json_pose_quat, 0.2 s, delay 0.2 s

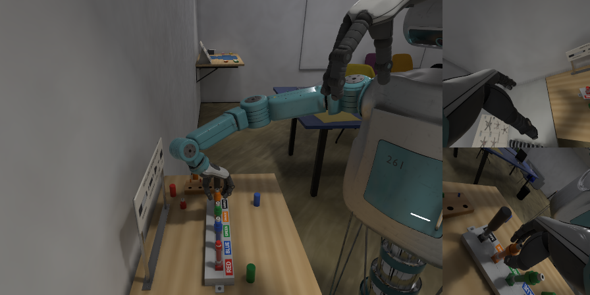R 438 -414 921, 0 0 -100, -98 21 0, 33, tips 15 23 124, 24 71 126, 7 71 126. L 472 27 1383, 0 0 -100, -100 0 0, 96, tips 15 12 123, 21 -106 124, 4 -106 125. Base. Camera 834 252 1465, -48 -77 -43, -85 53 -1
{"right": {"position": [0.438, -0.414, 0.921], "rotation": [0.002, 0.627, -0.779, -0.001], "gripper": 0.033, "thumb": [0.015, 0.023, 0.124], "index": [0.024, 0.071, 0.126], "middle": [0.007, 0.071, 0.126]}, "left": {"position": [0.472, 0.027, 1.383], "rotation": [0.001, 0.707, -0.707, 0.000], "gripper": 0.096, "thumb": [0.015, 0.012, 0.123], "index": [0.021, -0.106, 0.124], "middle": [0.004, -0.106, 0.125]}, "base": [0.000, 0.000, 0.000]}

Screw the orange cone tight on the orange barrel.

{"right": {"position": [0.438, -0.414, 0.920], "rotation": [0.001, 0.609, -0.793, 0.001], "gripper": 0.016, "thumb": [0.015, 0.029, 0.125], "index": [0.024, 0.060, 0.126], "middle": [0.006, 0.061, 0.126]}}
